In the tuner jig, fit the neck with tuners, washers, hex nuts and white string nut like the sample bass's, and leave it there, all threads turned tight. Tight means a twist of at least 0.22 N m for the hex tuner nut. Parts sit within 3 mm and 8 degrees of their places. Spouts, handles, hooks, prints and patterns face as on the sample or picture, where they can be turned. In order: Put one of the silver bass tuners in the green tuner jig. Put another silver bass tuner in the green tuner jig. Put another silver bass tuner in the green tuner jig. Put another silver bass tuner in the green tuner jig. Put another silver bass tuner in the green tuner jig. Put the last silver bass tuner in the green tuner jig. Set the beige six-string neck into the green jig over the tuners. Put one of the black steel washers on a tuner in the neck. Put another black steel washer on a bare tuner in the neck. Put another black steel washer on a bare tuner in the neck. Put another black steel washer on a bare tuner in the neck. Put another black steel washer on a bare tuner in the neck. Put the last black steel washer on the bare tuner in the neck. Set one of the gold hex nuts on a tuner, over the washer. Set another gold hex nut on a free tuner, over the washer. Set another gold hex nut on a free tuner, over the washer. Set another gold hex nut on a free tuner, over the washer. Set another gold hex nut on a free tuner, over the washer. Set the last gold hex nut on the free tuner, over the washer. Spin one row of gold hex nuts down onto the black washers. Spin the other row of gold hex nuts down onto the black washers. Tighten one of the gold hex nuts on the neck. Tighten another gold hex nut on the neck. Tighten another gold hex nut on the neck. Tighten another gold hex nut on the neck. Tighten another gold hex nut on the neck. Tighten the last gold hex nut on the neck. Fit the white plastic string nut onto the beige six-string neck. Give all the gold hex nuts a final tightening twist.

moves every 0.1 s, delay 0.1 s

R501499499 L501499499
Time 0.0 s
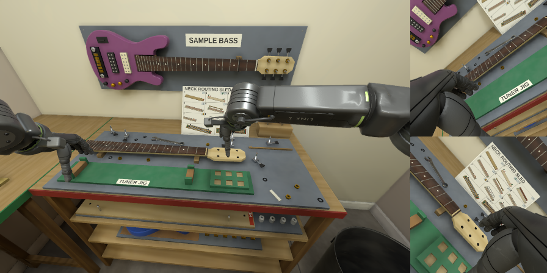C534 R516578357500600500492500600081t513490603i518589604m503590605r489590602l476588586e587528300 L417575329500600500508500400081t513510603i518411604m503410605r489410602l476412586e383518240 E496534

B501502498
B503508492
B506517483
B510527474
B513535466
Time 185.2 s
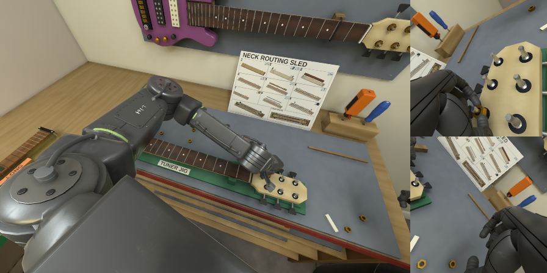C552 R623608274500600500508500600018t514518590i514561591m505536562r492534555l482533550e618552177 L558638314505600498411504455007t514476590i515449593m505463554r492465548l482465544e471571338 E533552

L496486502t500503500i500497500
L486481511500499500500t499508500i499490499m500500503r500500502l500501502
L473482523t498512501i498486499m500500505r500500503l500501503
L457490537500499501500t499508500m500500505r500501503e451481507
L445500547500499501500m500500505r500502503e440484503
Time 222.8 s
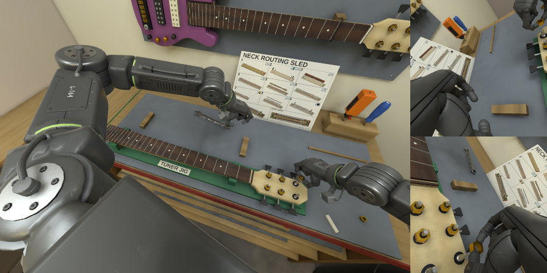C552 R579628307500600500470500595006t515525591i516549592m505537554r492534549l482534544e622563221 L529608348501600500404500471018t514482591i514439592m506463562r491466556l482468550e433551336 E533552

hold
hold
R500500499
R500501499
R502506499502500502500
R504512498503499503500
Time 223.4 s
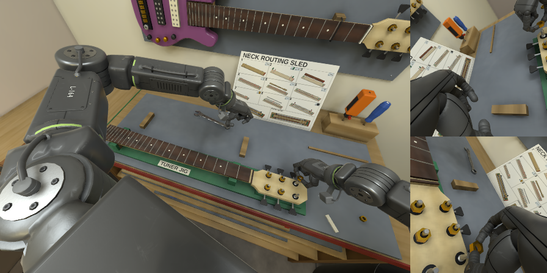C552 R579629307500600500470500595006t515525591i516549592m505537554r492534549l482534544e622564222 L529608348501600500404500471018t514482591i514439592m506463562r491466556l482468550e433551336 E533552

R504514498
R502513499502500501500
R500511499
R499510499
R499509499
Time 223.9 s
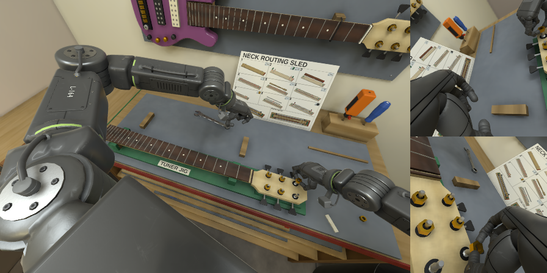C552 R580634307498600503469496595006t515525591i516549592m505537554r492534549l482534544e621567221 L529608348501600500404500471018t514482591i514439592m506463562r491466556l482468550e432551336 E533552

R499509499
R500508499
R500507499
hold
hold
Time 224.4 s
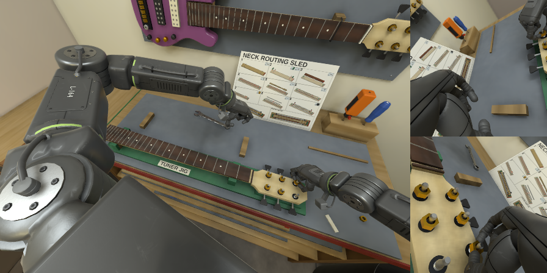C552 R580637307498600503469496595006t515525591i516549592m505537554r492534549l482534544e621569221 L529608348501600500404500471018t514482591i514439592m506463562r491466556l482468550e433551336 E533552

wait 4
R500500498
hold
hold
R500501498t500501499i500497498r500501500
Rt500499500i500499500r500500499
Ri500501500r500499500
R500499499t500498500i500501500r500499500
R500495499t500497500i500502500
R502488498t500497500i500503500
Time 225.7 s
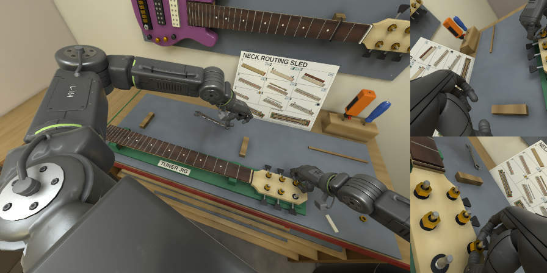C552 R580638307498600503470496595009t515523591i515552593m505537554r492534549l482534544e621569221 L529608348501600500404500471018t514482591i514439592m506463562r491466556l482468550e433551336 E533552

R511483493t499492501i499511499m500499503r500500502l500500501
R523482487t497489501i498514499m500500505r500500503l500500503e506481485
R540491479500499500500t498491500m500499506r500499503
R553503472499499499500t500497499m500500505r500500502l500500502
R562512468r500500502l500500501
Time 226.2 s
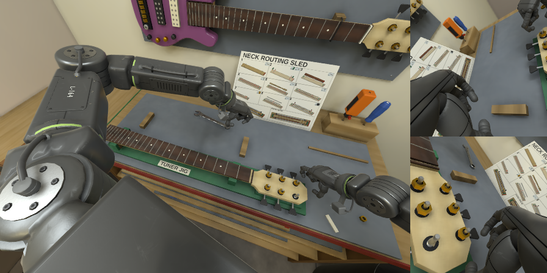C552 R589633303498600503469496595028t512511591i513566592m505536560r492533552l482534547e623564216 L529608348501600500404500471018t514482591i514439592m506463562r491466556l482468550e433551336 E533552

R565516467499499499500m500500502r500500502l500500501
R566517466499499499500l500500501
R566517467r500501502l501499502
R564516467499499499500
R560516469499499498500
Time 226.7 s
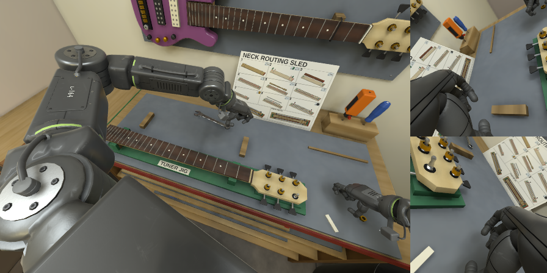C552 R616640290499600501468498595027t513512590i513567592m505536562r492534555l482533549e623562202 L529608348501600500404500471018t514482591i514439592m506463562r491466556l482468550e432551337 E533552

R548513475
R534509482
R519504489499500499500
hold
hold
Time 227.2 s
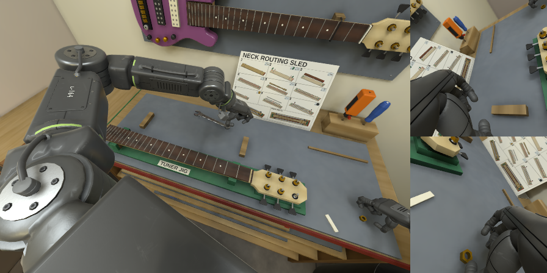C552 R632644282500600501467499594027t513512590i513567592m505536562r492534555l482533550e622566198 L529608348500600500404500471018t514482591i514439592m506463562r491466556l482468550e432551337 E533552

hold
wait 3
R499499500
R498499501
hold
hold
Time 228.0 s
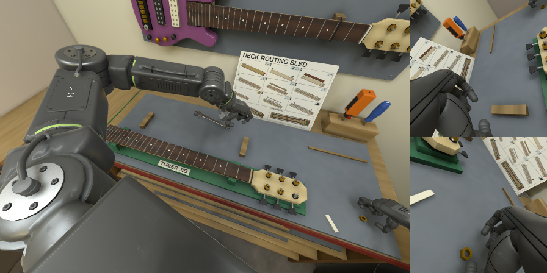C552 R633644282500600500467500595027t513512590i513567592m505536562r492534555l482533550e622565198 L529608348501600500404500471018t514482591i514439592m506463562r491466556l482468550e432551337 E533552

hold
R499499499
hold
R500503499t500505500i500495500
R500510499
R500515499500501500500i500495500
R500517499i501495500e499506507
R500514499i501495500e500507509
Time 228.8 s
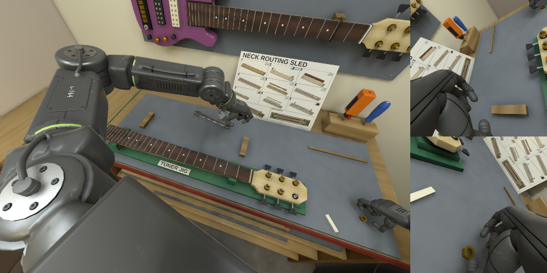C552 R633647282500600500468500595020t513516590i514562592m505536562r492534555l482533550e622567199 L529608348501600500404500471018t514482591i514439592m506463562r491466556l482468550e432551337 E533552

R500511499t501501500i501495500e499504505
R499506499t501503500i501495500e500503505
R499503499t500504500i500495500
Rt500504500i500495500
Rt500504500i500495500
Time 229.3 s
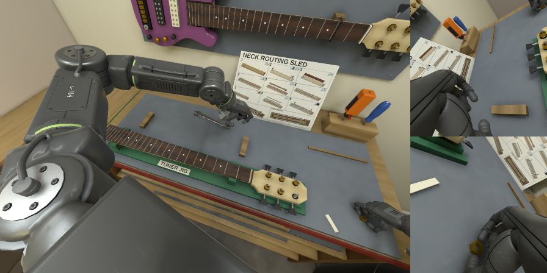C552 R633651281500600500468500595013t514520591i515554592m505536562r492534555l482533550e622568200 L529608348501600500404500471018t514482591i514439592m506463562r491466556l482468550e432551337 E533552

Rt501504500i501495500
Rt501504500i501495500
Rt500500499i500499499
Rt500502498i501497497m500500498r500500499l500500499
Rt500503498i501496497m500500497r500500497l500500498
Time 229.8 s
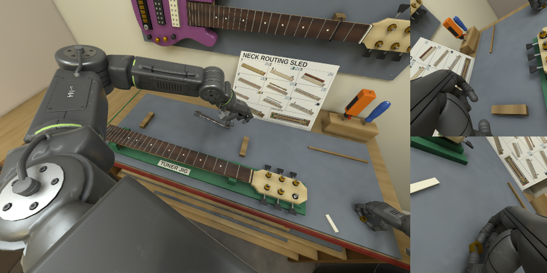C552 R633651281500600500468500595008t515523591i515549592m505536562r492534555l482533550e622568201 L529608348501600500404500471018t514482591i514439592m506463562r491466556l482468550e432551337 E533552

Rt500504498
R499498500t500503499m500500497r500500498l500500498
R499493500i500495498r500500498l501500498
R496485500m500500497r500500498
R482476503501499500500r500500498l500500498
